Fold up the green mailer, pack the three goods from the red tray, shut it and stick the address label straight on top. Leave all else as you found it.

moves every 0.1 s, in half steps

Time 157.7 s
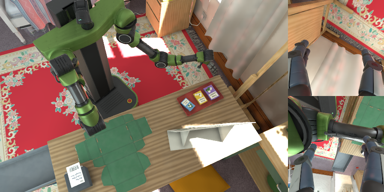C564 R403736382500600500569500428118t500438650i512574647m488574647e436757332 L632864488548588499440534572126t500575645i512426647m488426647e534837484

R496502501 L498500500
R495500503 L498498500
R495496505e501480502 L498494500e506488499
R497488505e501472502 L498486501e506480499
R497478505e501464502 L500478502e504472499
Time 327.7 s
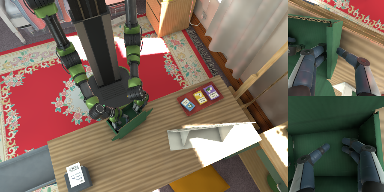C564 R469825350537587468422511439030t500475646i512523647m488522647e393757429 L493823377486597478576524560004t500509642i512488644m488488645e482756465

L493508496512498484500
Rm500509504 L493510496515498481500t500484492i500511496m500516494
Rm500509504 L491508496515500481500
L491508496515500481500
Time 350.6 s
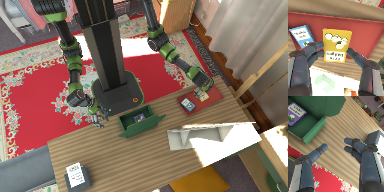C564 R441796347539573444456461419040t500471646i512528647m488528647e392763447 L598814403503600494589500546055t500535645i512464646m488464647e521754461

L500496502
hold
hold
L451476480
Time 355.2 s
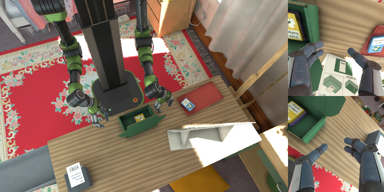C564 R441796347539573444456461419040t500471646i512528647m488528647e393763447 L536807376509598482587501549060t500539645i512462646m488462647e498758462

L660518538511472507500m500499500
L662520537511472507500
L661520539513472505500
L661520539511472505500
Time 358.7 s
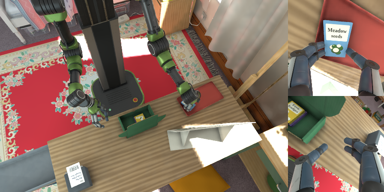C564 R442796347539573444456461419040t500471646i512528647m488528647e392763447 L580824387505600495570500571050t500533645i512466646m488466647e520749448

L494416507
L492432506
hold
L498490501
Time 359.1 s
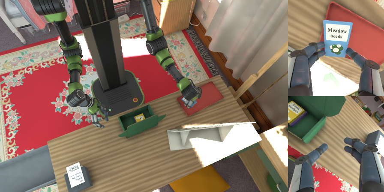C564 R441796347539573444456461419040t500471646i512528647m488528647e392763447 L579814387505600495570500571050t500533645i512466646m488466647e518751451

hold
hold
hold
L450476484500502500500
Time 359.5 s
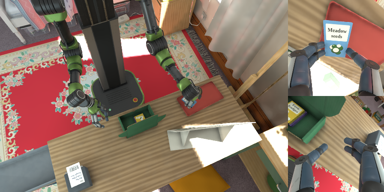C564 R442796347539573444456461419040t500471646i512528647m488528647e392763447 L579814387505600495570500571050t500533645i512466646m488466647e518751451

L399452468499508498500
L353444455495526495500
L336454455489542493500
L330470453486552490500
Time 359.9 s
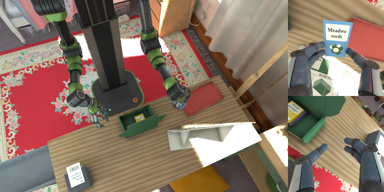C564 R441796347539573444456461419040t500471646i512528647m488528647e392763447 L556805379507599491581500559050t500533645i512466646m488467647e509755454

L329482451485550492500
L331492441485536492500
L335500434487520495500
L342510429
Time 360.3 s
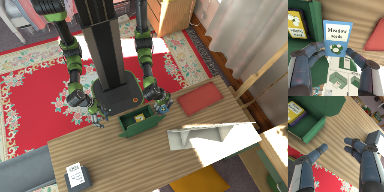C564 R441796347539573444456461419040t500471646i512528647m488528647e392763447 L528804369509598481591499542050t500533645i512466646m488467647e498757459

L348520429
L359532429500502502500
L372544434505502503500
L405562449515500508500
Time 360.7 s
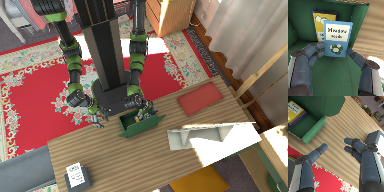C564 R441796347539573444456461419040t500471646i512528647m488528647e393763447 L504809357509598482591499541050t500533645i512466646m488467647e491753448

L438576467524500512500
L471574483522500511500
L491560494514500510500t500491499i500508499m500509499
L500536500t500497500i500503500m500503500
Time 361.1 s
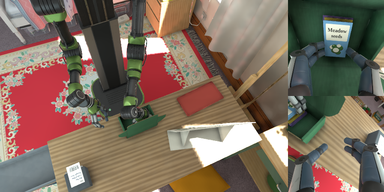C564 R441796346539573444456462419040t500471646i512528647m488528647e392763447 L499821354503600493591500541050t500533645i512466646m488466647e489744434

Lt500501500i500499500m500499500
Lt500502500i500498500m500498500
Lt500503500i500497500m500497500
Lt500503500i500496500m500496500
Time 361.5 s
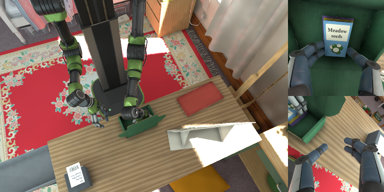C564 R441796347539573444456461419040t500471646i512528647m488528647e392763447 L499822354503600494591500541056t500536645i512463646m488464647e489744433

Li500497500m500497500
Lt500502500i500499500
Lt500502500
L500502502
hold
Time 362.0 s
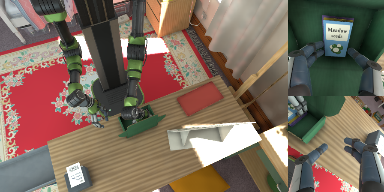C564 R441796347539573444456462419040t500471646i512528647m488528647e392763447 L499822354503600494591500541061t500539645i512462646m488462647e489744433

hold
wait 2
R501490502e501490494 L502492500e500490500
R501474502e501472494 L502474500e500472500
R501456502e501456494 L502456500e500456500
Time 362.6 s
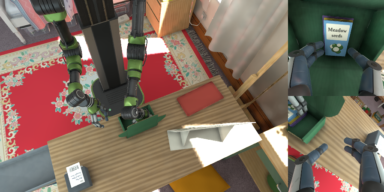C564 R441795347539573444456462419040t500471646i512528647m488528647e392761447 L499820354503600494591500541061t500539645i512462646m488462647e489742433

R500450502e501448494 L500450502e500448500
R500454502e501452494 L500456502e500450500
R500470502e501466494 L500472502e500466500
hold
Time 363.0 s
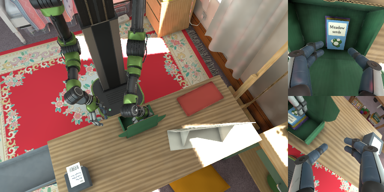C564 R441787347539573444456461419040t500471646i512528647m488528647e392753447 L499812354503600493591500541061t500539645i512462646m488462647e489734433

hold
hold
L503486513479490495500t500498500i500502500m500502500
L504470526459480492500t500490500i500510500m500510500
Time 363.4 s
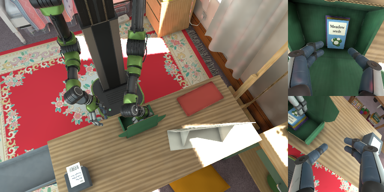C564 R441786346539573444456462419040t500471646i512528647m488528647e392753447 L499811354503600491591501542060t500539645i512462646m488462647e489735435

L507460547440462492500t500496500i500503500m500503500
L513458565430444500500t500488498i500509499m500509498
L519464576426428509500t500496500i500505500m500505500
L521468577428420516500t500492499i500507499m500507499
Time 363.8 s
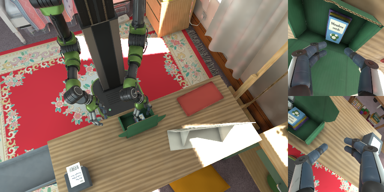C564 R441786347539573444456462419040t500471646i512528647m488528647e392753447 L500805362513590458576518563041t500528644i512470646m488470646e491748460

L521470567437416524500t500501501i500502500m500501500
L522472553448414535500t500494499i500505499m500505499
L524472537464416547500t500503501i500499501m500499501
L526470519479418561500
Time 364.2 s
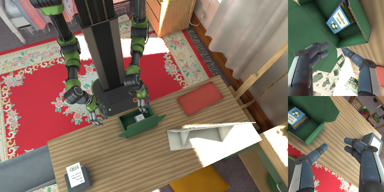C564 R441786347539573444456462419040t500471646i512528647m488528647e393753447 L504799371524576440533552579034t500525644i512474646m488474646e493752477

L528468503489420571500t500504501
L530464493495424581500m500499500
R519498498507500498500 L532462485496426585500
R550490489519498490500 L535458482498426586500
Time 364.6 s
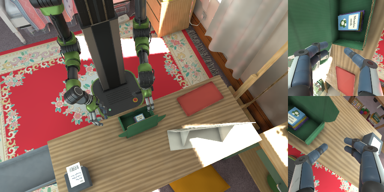C564 R442786346539574445456462419040t500471646i512528647m488528647e393753446 L509793371516582445471557577040t500529645i512472647m488472647e496751473

R581480480530498485500 L538456480498426586500
R596476476539496483500 L540454479498426588500
R601476475542496481500 L543452475498426588500
R601476475542496481500 L547452476498426588500
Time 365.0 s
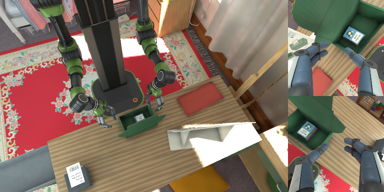C564 R457783343546579461455483412040t500471646i512528647m488528647e397751431 L515786367497585447419529551040t500529645i512472647m488472647e502750468

R583480481533498483500 L540458481497438571500
R550486489521498491500 L525474491498462545500
hold
L500498502499496506500
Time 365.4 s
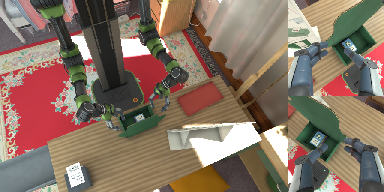C564 R468780341552581473455500411040t500471646i512528647m488528647e402749421 L520780364485581444403500526040t500529645i512472647m488472647e506749467

L498502501
hold
R503502497 L501502496
R514504477501502502500 L508504475502500499500
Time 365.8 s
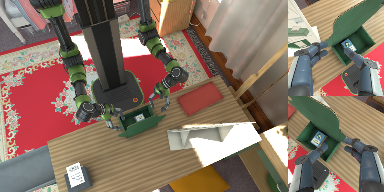C564 R467780341552581474455500411040t500471646i512528647m488528647e402749420 L520780364485581444403500526040t500529645i512472647m488472647e506749467

R525510457503502505500 L515508454507498498500
R531522446505506512500 L516522440514492495500
R533534448508512516500t500501500i500499500 L510536441518486494500t500499500i500501500
R526540467512522519500m500499500 L502540457522478495500m500501500
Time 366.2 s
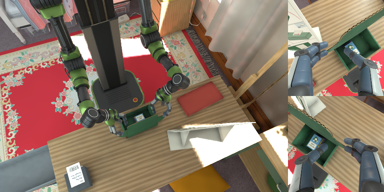C564 R472783333547585475453500412040t500471646i512528647m488528647e406745412 L523783356488585449402500522040t500529645i512472647m488472647e509746458

R519538488512532519500m500499500 L495536476522468495500m500501500
R506526508507542512500t500504499i500496499m500497499 L492526500513458497500t500496499i500503499m500503499
R497514520501552504500t500503500i500497500m500497500 L488514516505448497500t500497500i500503500m500503500
R492508527496560499500t500503499i500497499 L486506525496440499500i500502500m500502500
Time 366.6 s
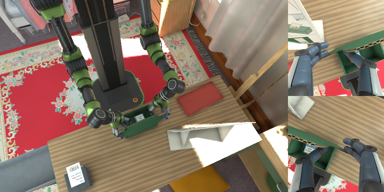C564 R474788331534589471434500424036t500473645i512525646m488527646e407746414 L522788353500590456400501500036t500527645i512475646m488473646e507746458

R491504529493564496500t500507498i500495499m500495499 L485504527492434498500t500494498i500505499m500505499
R494506527493568494500t500511497i500492498m500491498 L484506523490432500500t500489497i500508498m500509498
R496506526492570492500t500512496i500492498m500490497 L485506521488432499500t500488496i500508497m500510497
R498506524492562490500t500511497i500493498m500490498 L481504518487440501500t500489497i500507498m500510497
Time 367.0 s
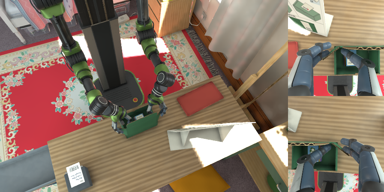C564 R472789336521588457411499454022t500481643i512518645m488522646e403750427 L520789357518588456407501463023t500519643i512482645m488478646e500750471

R500504527492548492500t500508498i500494499m500491498 L479504518490454500500t500492498i500506499m500509498
R502504527493526494500m500491498 L480504516492474500500m500509498
R502504525495508497500t500504500i500496500 L480504514492492498500t500496500i500504500
R503504521495494497500t500503500i500496500m500491498 L483504512495504497500t500497500i500504500m500509498
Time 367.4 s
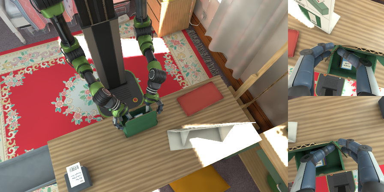C564 R472789339515585450404501474009t500489641i512512644m488519645e400752435 L517789360527586456416498445010t500511641i512487644m488481645e497752478

R500504516494490499500t500503500m500491498 L485504511495510497500t500497500m500509498
R501504513496490499500t500503499i500497499m500491498 L490504508497510497500t500497499i500503499m500509498
R500504508t500503499i500497499m500491498 Lt500497499i500503499m500509498
Rt500503500i500497499m500492498 Li500504499m500509498
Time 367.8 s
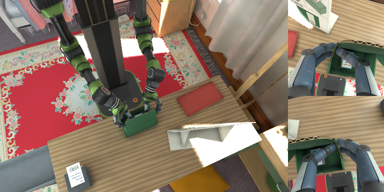C564 R472790341518584449405501469002t500493641i512510644m488515645e398752437 L516790361527584453414499449003t500508641i512490644m488485645e496752481

Ri500497499 Lt500498500
R500502502500500500500i500496499m500493498 L500502502500500500500
Rt500502499m500492498 Lt500498500i500503499
Rt500503499 Lt500497499i500504499m500507498
Ri500496499
hold
Rt500504499 Lt500497499m500507498
R501502504500496500500 L498502501500502500500
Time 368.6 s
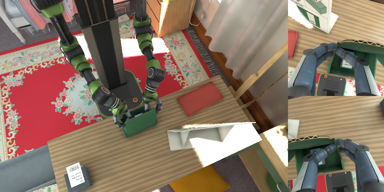C564 R472789342518584448405501470000t500494641i512508644m488513645e398752437 L516790361527584453414499449000t500507641i512492644m488488645e496752481

R501502506498494500500i500496499m500492498 L493502504498506500500
R500504508498490500500i500495499 L490502506499510498500t500496499i500504499
R502504511496488499500t500504498m500491497 L490504506497512497500
R502504511t500505498i500494498 L492504506i500505499m500507498
